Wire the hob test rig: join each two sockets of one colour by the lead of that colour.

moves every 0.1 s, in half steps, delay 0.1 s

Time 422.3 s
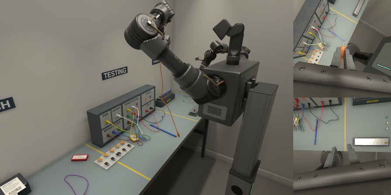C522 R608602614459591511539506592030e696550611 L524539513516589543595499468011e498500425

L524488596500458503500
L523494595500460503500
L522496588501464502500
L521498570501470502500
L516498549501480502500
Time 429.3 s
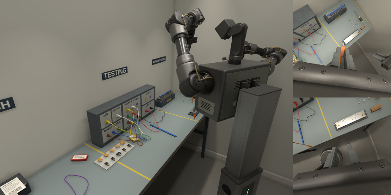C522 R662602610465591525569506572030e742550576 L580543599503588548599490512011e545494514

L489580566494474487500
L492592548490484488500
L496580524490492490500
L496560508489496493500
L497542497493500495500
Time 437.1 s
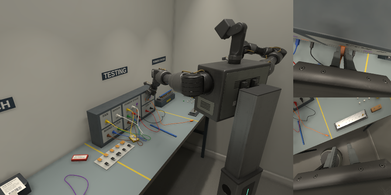C522 R661602610465591525569506572030e742549576 L499653620461588527558500582011e524577542

L484502513503500503500
L483502514
L481500515
hold
hold
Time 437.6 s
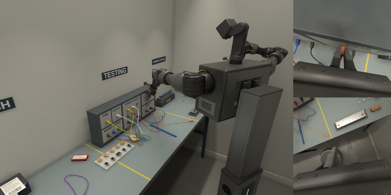C522 R662601609465590525569506572030e742549575 L499653620461588527558501582011e528578543

hold
L491500508505500503519
L498498501
L509484495
L518468488501502502500
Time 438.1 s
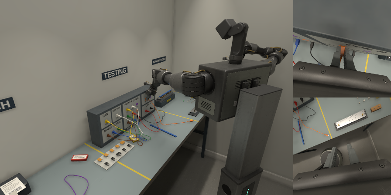C522 R662602610465590525569506572030e742549576 L498653620460587528557500582013e524577542

L532450479499512498500
L538444477495522497500e452456482
L536448478491532495500
L533458481489538493500
L533464481489540493500
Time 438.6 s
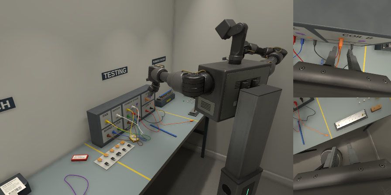C522 R662602609465590525569506572030e742550576 L506643616465589530568501574030e514569538

L539470481489540493500
L548474479489542493500
L555482479489542493500e487466490
L559490478489542496500
L560498479490540498500
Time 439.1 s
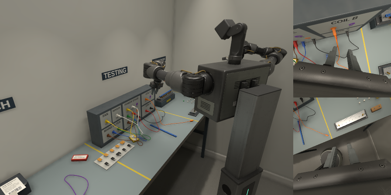C522 R661602610465591525569506572030e742550576 L516636611481593532589502545030e507563534

L565508481492540496500
L564518484493542495500
L568524486493542495500
L572528488495542494500
L574530489496542495500
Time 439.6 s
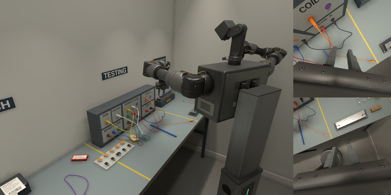C522 R661602610465591525569506572030e742550576 L532638607495595530599502511030e507562534

L574532489498542494500
L576536489499542496500
L575536491501542494500
L578536491501542494500
L579534490501542494500
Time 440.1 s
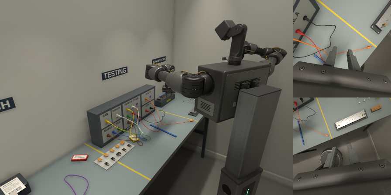C522 R661602610465591525569506572030e742550576 L551646604509596527597498475030e510568536

L579534490502542493500
L581536488502540493500
L582538490505540493500
L585538490506540492500
L586540489508542491500
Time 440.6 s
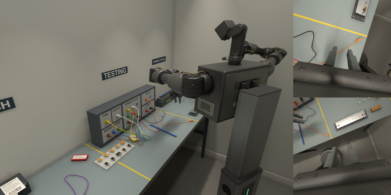C522 R661602610465591525569506572030e742550576 L571655602523595523582494443030e517575540

L588544488508540491500
L586552489508540491500
L585562490511538491500e548542508
L572578490512536493500
L552584491513532494500
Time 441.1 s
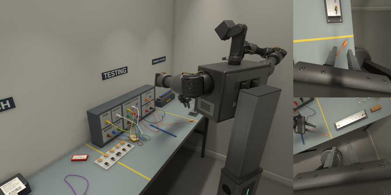C522 R661602610465591525569506572030e742550576 L593668599538591519556494418030e528585542

L532576492510524497500
L516556495509514498500
L506530498506506501500
L502512499
L500500500
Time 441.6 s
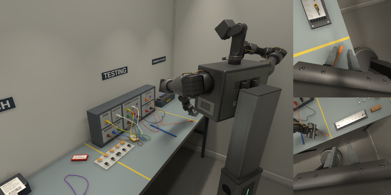C522 R661602610465591525569506572030e742550576 L601684598543588519540499409030e535596541

L499500498500500500500
hold
L498506501498502501500
L500518500498506504500
L503534497498510504500
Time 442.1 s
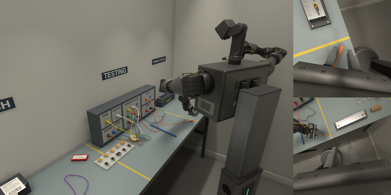C522 R661602610465591525569506572030e742550576 L601684598543588519540500408030e535596541

L504548499498514507500
L504554499498514507500
L503548500499510506500
L502540499500504503500
L500532500
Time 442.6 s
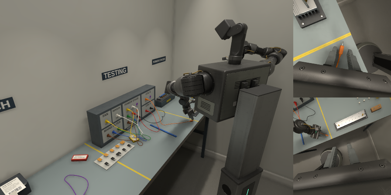C522 R662602610465591525569506572030e742550576 L602695598540591513530500405030e546601542

L502522499
hold
hold
hold
L498500501500500500470
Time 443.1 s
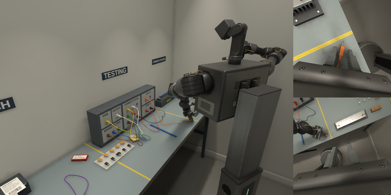C522 R661602610465591525569506572030e742550576 L602700598540591513530500405030e550604541

hold
L500500500
hold
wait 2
L500496500
L500480500
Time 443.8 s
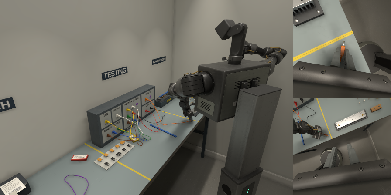C522 R661602610465591525569506572030e742550576 L602700598540591513530500405011e551604541

L496462498498498501500
L478446495496488501500e445460509
L457438491494478499500e421458505
L437438489492468499500
L429442486492462499500
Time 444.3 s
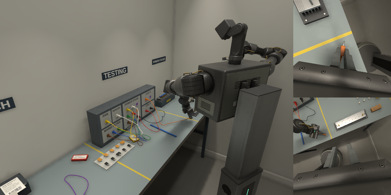C522 R662602610465590525569507572030e742550576 L598691597538591514537498407011e541597542

L426450482492460499500
L425452484492458499500
L426454482494460499500
L424456482496458501500e421474469
L422458481497458500500
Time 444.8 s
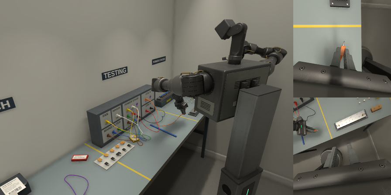C522 R661602610465591525569506572030e742550576 L580677593533592520566493426011e518591537

L425460481499458498500
L425462481499458498500
L427466480499458498500
L427470480499458498500
L427470480499458498500
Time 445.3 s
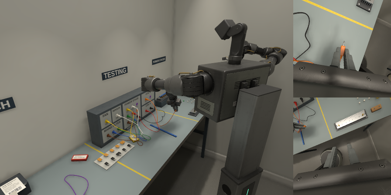C522 R661602610465591525569506572030e742550576 L561668588525592529589491454011e501587528

L427472480499458498500e453478464
L428474481500460500500
L429478483500460500500
L431480484500458500500
L431484484500458500500
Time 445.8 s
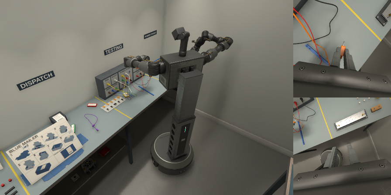C538 R631708720467591527574506567030e709656679 L513768703517592535597490477011e453689642

L431486491500458500500
L429490493499458501500
L432494495499458501500
L434496500500458503500
L438498501500458503500e493488496
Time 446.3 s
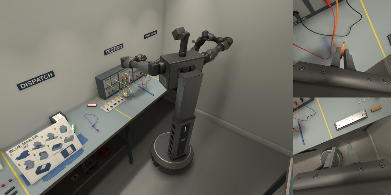C538 R631708719467591527574506567030e709656679 L494764701503592538598490517011e446688636

L439500503500458506500
L440504504500460506500
L446506504501462507500
L450506506501462507500
L455506507501464510500
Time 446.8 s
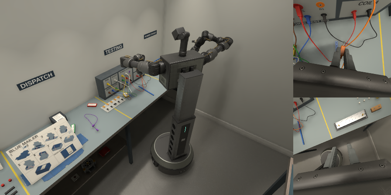C538 R631708720467591527574506567030e709656679 L479765701486592536586494550011e446686636

L456506509501466510500e518524513
L456510512501468510500e520552506
L452518513500470508500e521556505
L451528519501476507500e518532508
L453536526501486504500e511514506
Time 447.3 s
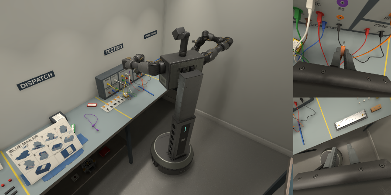C538 R631708720467590527574506567030e709656679 L468767704469590530569499573011e450694638

L463536527
L470534523
L483520514
L493508504500500500500
hold
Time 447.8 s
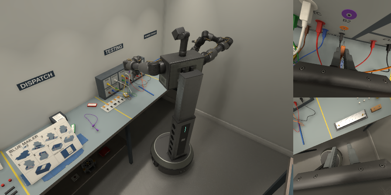C538 R631708720468591527574506567030e709656679 L459775709466590528564500577011e452697639

hold
hold
L489498505499500499500
L479498509497500497500
L471498513497500497500
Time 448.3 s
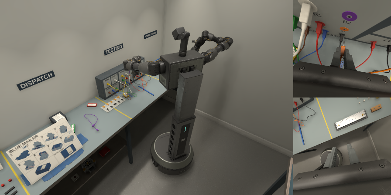C538 R631708720467591527574506567030e709656679 L458775710466590528564500577011e452697639

L473500512497500497500
L477500514
L484500512
L488500511
L488500508
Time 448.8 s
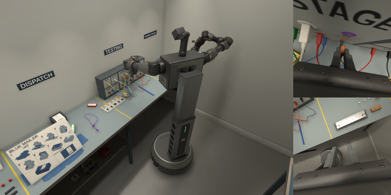C538 R631708720468591527574506567030e709656679 L452775713468591526564500577011e453696640

L488498508
L487498510
hold
hold
L497500506
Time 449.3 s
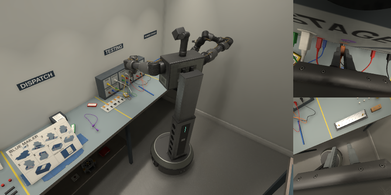C538 R631708719467590527574506567030e709656679 L450775715468591526564501577011e454695641

hold
hold
L491500511504502502500
L484500515
L478500521504500504500
L474500525506500506500
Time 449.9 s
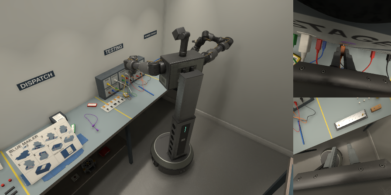C538 R632708719467590528574506567030e709656679 L449775715468591527564500576011e454695641

hold
hold
L490500512504500502500
L497500506501500499500
L501500501
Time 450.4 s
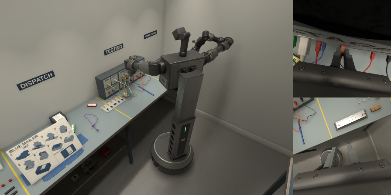C538 R632708719467590528574506567030e709656679 L448775716468591526564500577011e454695641

L504500499
hold
L504500502
L497500506501500501500
L491500511503500503500
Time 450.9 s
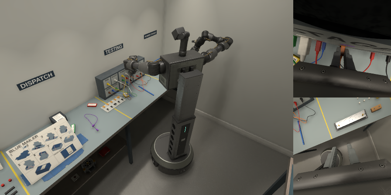C538 R631708720468591527574506567030e709656679 L448775716468591527564500577011e454695641

L487500515
L485500517
L483500517504500504500
hold
hold
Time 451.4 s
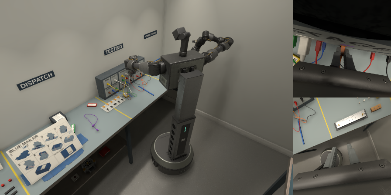C538 R632708719467590528574506567030e709656679 L448775716467591526564501577011e455696642

hold
L491500508506500503519
R494504506 L499496501
R490510504500494500500 L507482496
R487520498500486500500 L517466486503504503500e482480490
R485534493500476503500 L532444473500512500500e472466485
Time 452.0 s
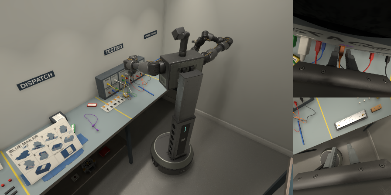C538 R630709720467591527573506568030e709656679 L449774716467590527564500577028e453695641

R479546490500470503500 L542426463499522496500e462460475
R471556489501464504500 L544416453496532493500e451438466
R466560491503460506500 L538414444493536493500e451416463
R469566488503460506500 L526416431490536493500e450398456
R472568485504460507500 L518412420489532494500e455390449
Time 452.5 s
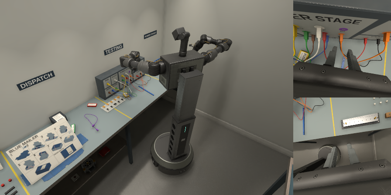C538 R625720718459589518553508585030e708661681 L458757707475591532577499563030e444683634

R476570478505460509500 L502418407487526495500e458386438
R481570477508460509500 L491420404489520497500e461388427
R484572474508462509500 L481426399489516497500e468396420
R484566477507466507500 L478424399490512498500e472400413
R488554481504474507500 L476428399492510497500e477420409
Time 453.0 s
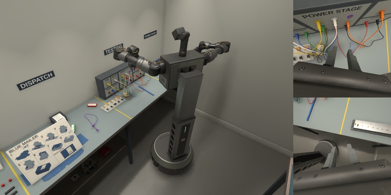C538 R619738713449586506521505598030e708668682 L458737685485594529589501545030e434656618

R492538486504482507500 L476426399492506497500e478428402
R497520491503490503500 L477428400e481442399
L478426402496502498500e488446395
L478430405499500499500e490460391
R499498499 L480436412e497464395
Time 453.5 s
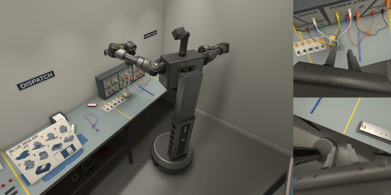C538 R617747710446584501506503600030e708671683 L453719661488596525591501541030e429639594

L485450429499498499500e499476418
L489464450499498499500
L495480474
hold
hold
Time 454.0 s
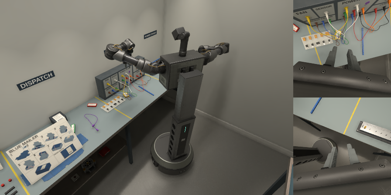C538 R617746710446584501506503600030e708671683 L449708645488596526591500541030e428635575

hold
hold
B500500501
B500500505
B500500511
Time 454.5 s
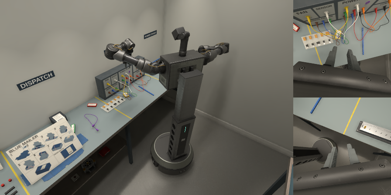C538 R617746710446584501506503600030e708671683 L449708645488596525591500542030e428635575

B500500517
B500500522
L497500497 B500500528
B500500534
B500500538
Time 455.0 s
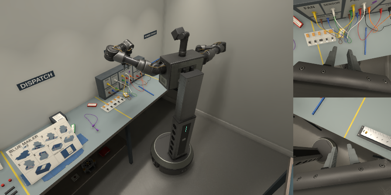C538 R608746712446584497500503600030e701671691 L446708636487596524588500547030e429635565

B500500543
R499500501 B500500548
L499500499 B500500553
R497500500 B500500558
B500500562
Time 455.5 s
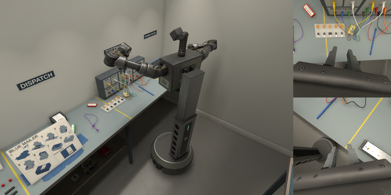C538 R586746715447584488483503599030e681671709 L438708613483596522579500561030e433635540

B500500566
L500500497501498501500 B500500569
B500500573
B500500576
B500500580
